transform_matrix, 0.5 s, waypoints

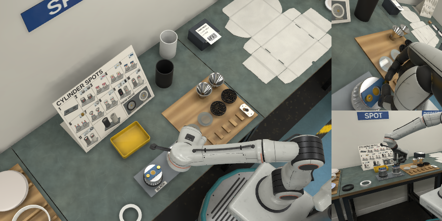R 480 164 87, 1 1 -100, 31 -95 -1, 1, tips 24 50 154, 26 82 157, 9 64 89, -14 61 80, -31 59 73. Base. Camera 214 678 1566, 26 -36 -89, -76 -65 4
matrix: 0.950 0.312 0.007 0.480 0.312 -0.950 0.008 0.164 0.010 -0.006 -1.000 0.087; gripper: 0.001; thumb: 0.024 0.050 0.154; index: 0.026 0.082 0.157; middle: 0.009 0.064 0.089; ring: -0.014 0.061 0.080; little: -0.031 0.059 0.073
base: 0.000 0.000 0.000

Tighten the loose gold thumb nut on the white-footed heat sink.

matrix: 0.950 0.313 0.006 0.480 0.313 -0.950 0.007 0.165 0.008 -0.005 -1.000 0.085; gripper: 0.008; thumb: 0.024 0.046 0.154; index: 0.025 0.088 0.156; middle: 0.009 0.061 0.102; ring: -0.014 0.058 0.088; little: -0.030 0.057 0.080
